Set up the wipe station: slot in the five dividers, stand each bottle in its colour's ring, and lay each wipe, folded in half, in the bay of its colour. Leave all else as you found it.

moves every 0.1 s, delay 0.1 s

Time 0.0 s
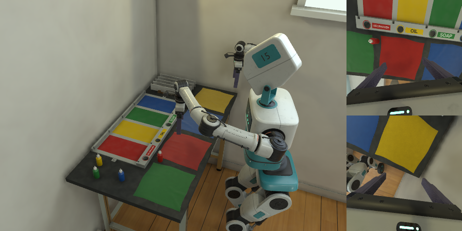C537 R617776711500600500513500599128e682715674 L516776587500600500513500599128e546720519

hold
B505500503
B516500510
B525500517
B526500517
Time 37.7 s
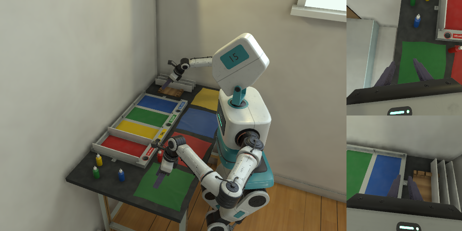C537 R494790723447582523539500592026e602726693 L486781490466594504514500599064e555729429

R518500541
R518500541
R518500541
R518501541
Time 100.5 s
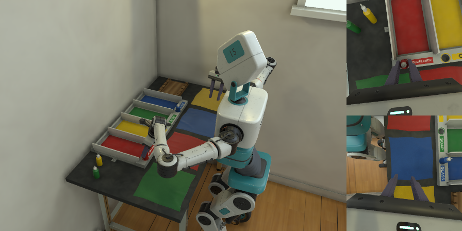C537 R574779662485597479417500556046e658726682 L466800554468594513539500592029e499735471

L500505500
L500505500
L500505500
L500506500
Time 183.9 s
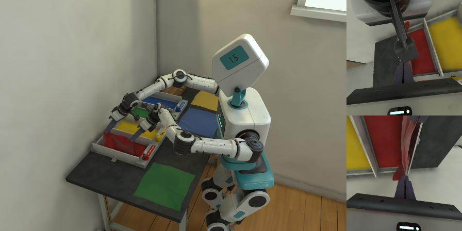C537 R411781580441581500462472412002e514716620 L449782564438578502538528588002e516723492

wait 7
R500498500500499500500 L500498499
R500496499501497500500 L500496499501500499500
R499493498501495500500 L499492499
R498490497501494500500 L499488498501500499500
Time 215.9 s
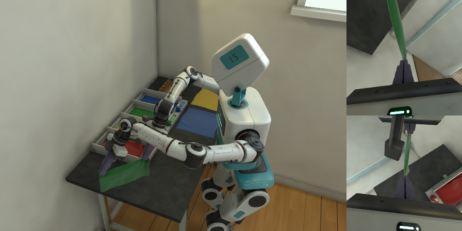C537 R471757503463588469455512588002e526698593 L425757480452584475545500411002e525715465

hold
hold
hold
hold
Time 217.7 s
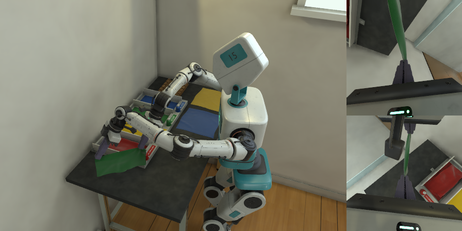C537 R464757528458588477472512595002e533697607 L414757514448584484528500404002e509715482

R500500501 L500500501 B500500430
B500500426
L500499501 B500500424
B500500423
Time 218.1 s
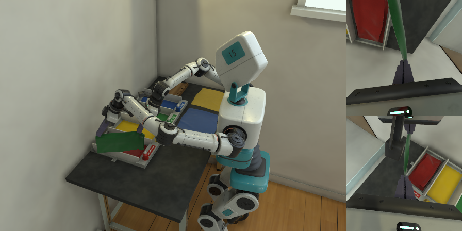C537 R461757565453588488498512599002e546697621 L409757564446584498503500400002e494715505

B500500423
R500500500500500500500 B500500424
B500500428
B500500433
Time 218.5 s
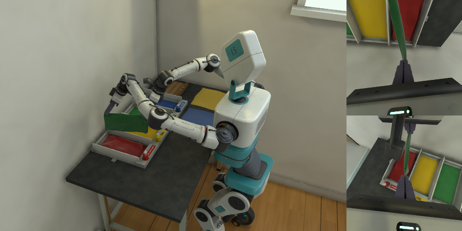C537 R465757594452587498518512598002e563697633 L414757603447584509483500401002e485715532

B500500439
B500500446
R500500499 L499500499 B500500454
Re501497497 B500500463
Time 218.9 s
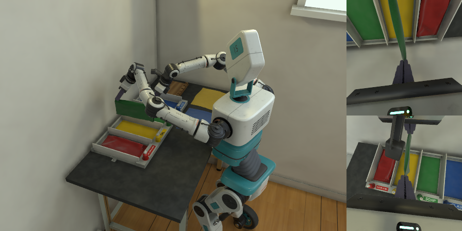C537 R474757619452587507535512593002e576698639 L426757637449584519465500406002e483715552

B500500472
L500500499 B500500483
R500500498 L499500498
hold
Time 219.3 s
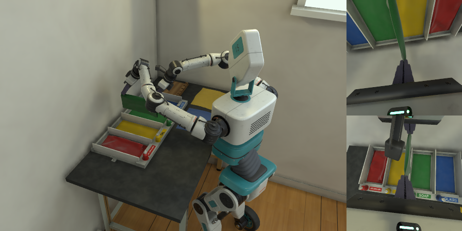C537 R477757624452587509539512591002e581697639 L429757644450584521461500408002e482715559

hold
hold
hold
R500500500 L500500500
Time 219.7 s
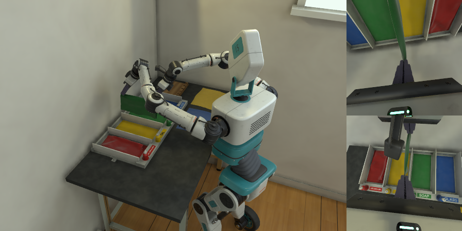C537 R477757623452587509539512591002e581697639 L429757644450584521461500408002e482715558

hold
hold
hold
hold
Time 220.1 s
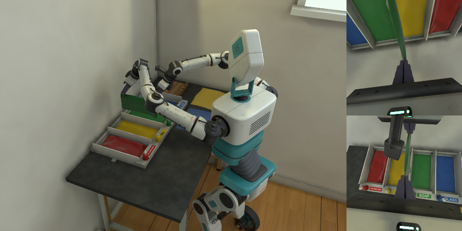C537 R477757623452587509539512591002e581697639 L429757644450584521461500408002e482715558

hold
hold
hold
hold
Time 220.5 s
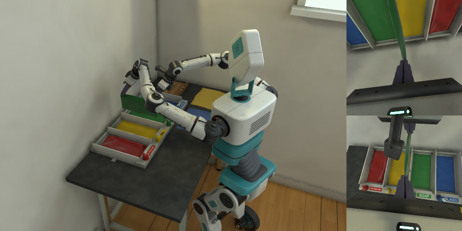C537 R477757623452587509539512591002e581697639 L429757644450584521461500408002e482715558

hold
hold
hold
hold
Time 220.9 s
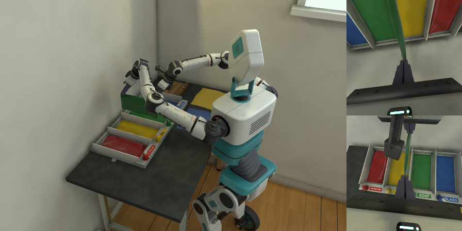C537 R477757623452587509539512591002e581697639 L429757644450584521461500408002e482715558

hold
hold
hold
hold
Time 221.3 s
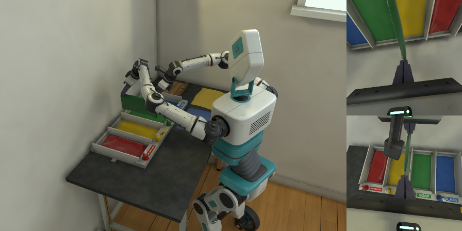C537 R477757623452587509539512591002e581697639 L429757644450584521461500408002e482715558

hold
hold
hold
hold
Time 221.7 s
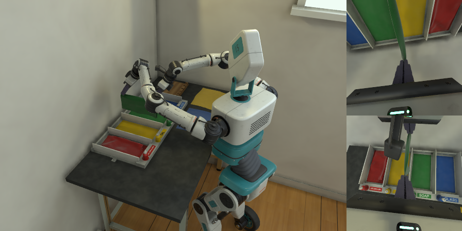C537 R477757623452587509539512591002e581697639 L429757644450584521461500408002e482715558

hold
hold
hold
R500503498 L499503499
R499506497499500500500 L499506497
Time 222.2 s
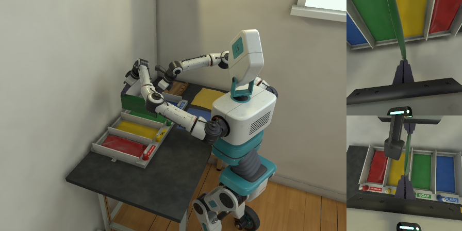C537 R477758623452587509539512591002e581697639 L429758643450584521461500408002e482715558

R497511494498500500500 L497512494
R497516492498500501500 L496517492
R497519493 L497520493
R498519496 L498520496
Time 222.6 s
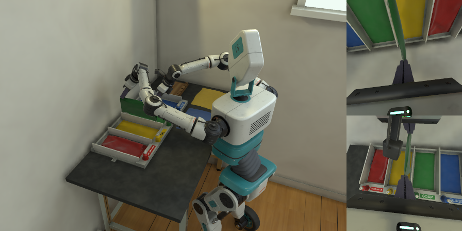C537 R475764620451587507539514591002e579700639 L428764640450584521461500408002e479719554

R500520499 L499520499
R501521501501500499500 L501521502
R502519505502500499500e498503500 L502520505
R504518508502500499500e500502502 L503519508
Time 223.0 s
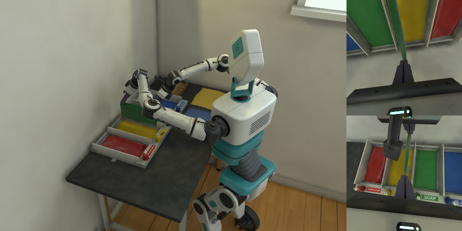C537 R476773621452587508539513591002e578702640 L428773641450584521461500408002e478723554

R506515512502500499500e502502505 L505514513501500500500
R507512516502500499500e503501507 L506512516502500500500
R507510517503500499500 L507510517
R507510517503500498500 L507509517501501500500
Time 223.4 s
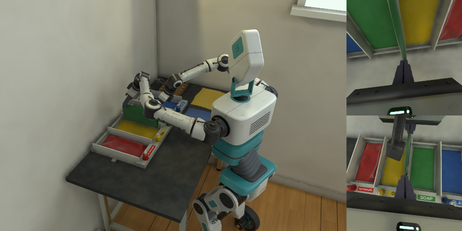C537 R479780628454588512539508592002e579703643 L431779648450584522461501408002e480726559

R507510517502500498500 L507510518502501499500
R507510518502500499500 L507510518
R508511517502500499500 L507511517502500500500
R508511516502500499500 L507512516502500500500
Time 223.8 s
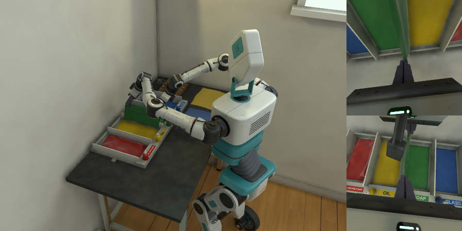C537 R482784636455588514539505592002e581704647 L434784656451584525461504408002e483728565

R507512516503500499500 L506512516502500499500
R507513516 L506512516502500499500
R506511515502500499500e502500503 L506511515502500500500
R505509512502500499500e501499501 L505509513502500500500
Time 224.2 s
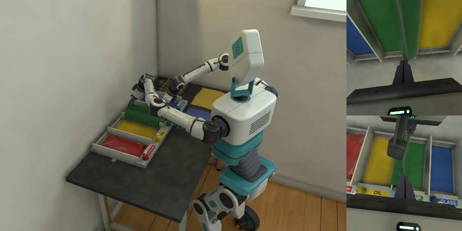C537 R485789642456588517539502592002e583705649 L437789662452584527461507408002e486732571

R503506507 L503507508502500500500
R502504505 L502504505
hold
R501500501
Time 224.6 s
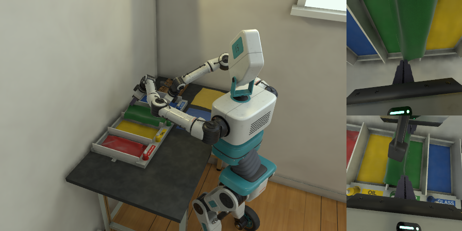C537 R486791644456588518539501592002e583705650 L438791665452583528461508408002e487733573

L500500500
hold
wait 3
L500500500500500499500
hold
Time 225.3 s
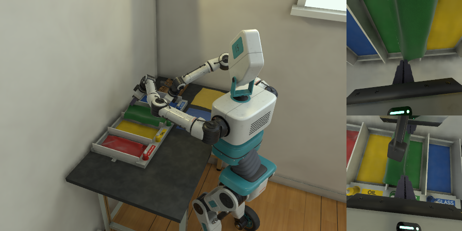C537 R486791644456588518539501592002e583705650 L438791664453584528461509408002e488733573

hold
hold
R501501502 L500501502
R502503504 L501503505501500500500
R503506507 L503506508
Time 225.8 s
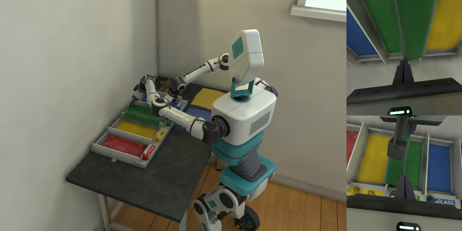C537 R486791645456588518539501592002e583705651 L438791665453584528461509408002e488733574

R504509510 L504508511502500500500
R505510512 L505509512503501499500
R506509512 L505510512
R505509512 L504510512502500500500
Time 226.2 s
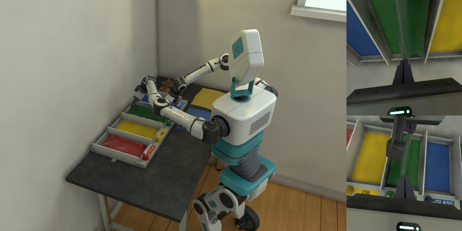C537 R488795649456588518539501592002e585707654 L440795670454583531461512409002e491736577

R505510512 L505510512502500500500
R505510511 L504510511502500500500
R504511510499501500500 L504510511
R504512510498501501500 L504511510501500500500
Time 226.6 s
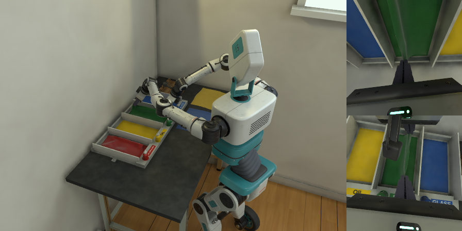C537 R490799654456588518539501592002e587710657 L442799675454583532461514409002e495739582

R504512510498500501500 L503512509502500499500
R504511507e502504504 L503511508
R502509505 L502510506501500500500
R502507504 L502507504501500500500
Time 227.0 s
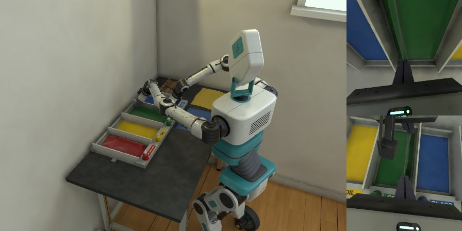C537 R492804658456588516539503592002e588712660 L444804678455583534461516409002e500742585

R501504503e501506504 L501504503501500500500
R501502501 L500502502
hold
hold
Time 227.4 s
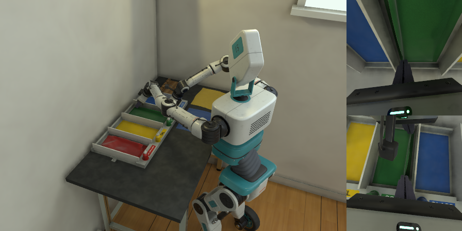C537 R492806659456588516539503592002e588714661 L444806679455583535461517409002e501743586

hold
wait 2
L499500499
hold
L499500500
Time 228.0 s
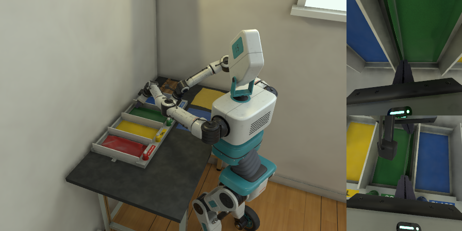C537 R492806659456588516539503592002e588714661 L444806679455583534462517409002e500743586

hold
hold
R500501500 L500501501
R501502501502500499500 L500503502
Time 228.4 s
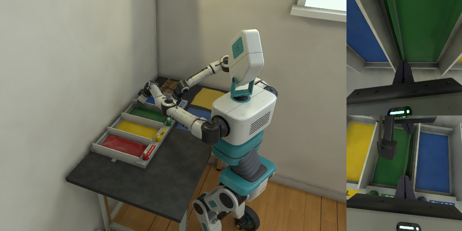C537 R492806659456588516539503592002e588714661 L444806679455583535461517409002e500743586

R502504503503500498500 L501504503
R502505504504500498500e497504499 L502505504
R501504503503500499500e499507502 L501504503
R501503502502500499500e500506502 L500503502
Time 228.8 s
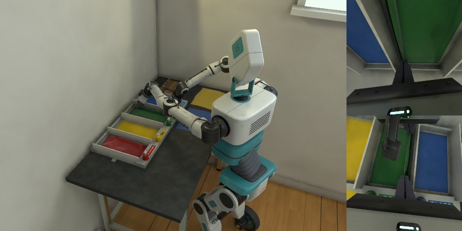C537 R493808660458588520539497592002e587715660 L445808681455582535461517409002e504744588

L500503501
hold
hold
R500501500500500500511 L499502499500500500511
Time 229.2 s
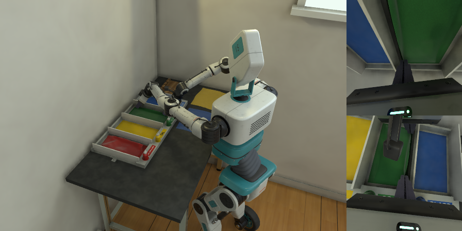C537 R493808660458588521539497592002e587716661 L445808681455582535461517409002e504744589

hold
hold
hold
hold
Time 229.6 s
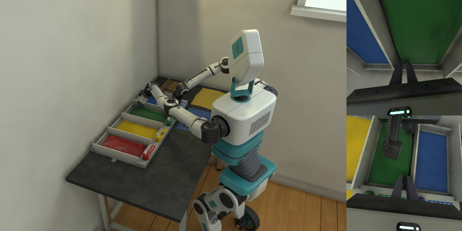C537 R493808660458588521539497592013e587716661 L445808681455582535461517409013e504745588

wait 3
R500496500 L500496500
R500492498 L500492499499500500500
R500485496 L501485496498500500500
R501479495499500500503 L502480495498500500503
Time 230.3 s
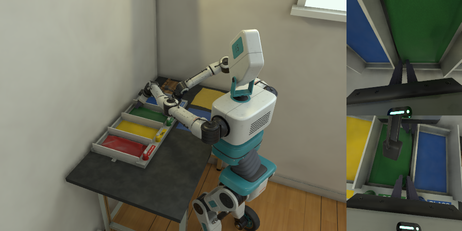C537 R493806660458588521539497592013e588714661 L445806680455583534461516409013e503742588

R501476495498500501500 L500477494498500501500
R501477495 L501477495498500501500e492483494
R500480495499500500500 L500479495
R500482496499500500500 L500482495498500500500
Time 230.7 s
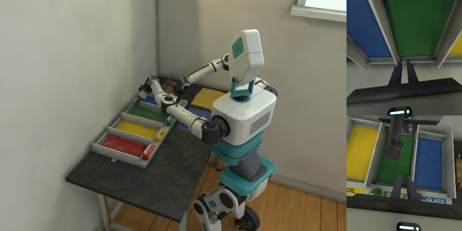C537 R493796658457588519539499592016e591710661 L445796678454583532461513409016e499736585

R500487497 L500488497
R501493498 L501492499
R500497499
hold
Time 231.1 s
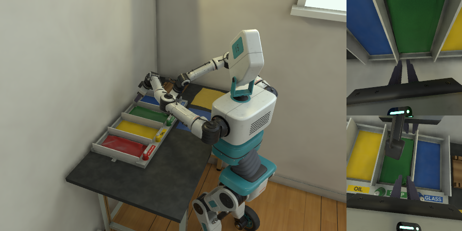C537 R493791656457588519539500592016e592708661 L445791677454583531461512409016e498734584

hold
hold
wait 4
L501500500
hold
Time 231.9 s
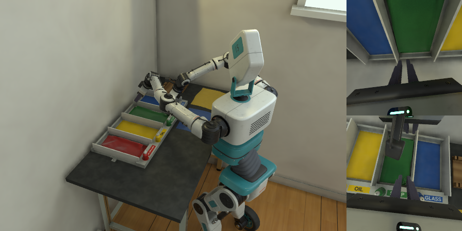C537 R493791656457588519539500592016e592708661 L445791677454583531461512409016e498734584

hold
hold
R504495500499499500503e504493500 L503496497499499500503
R510489499499498499511e510490503 L508490494497498500511
R519480498500496499500e519487508 L516479491494496500500
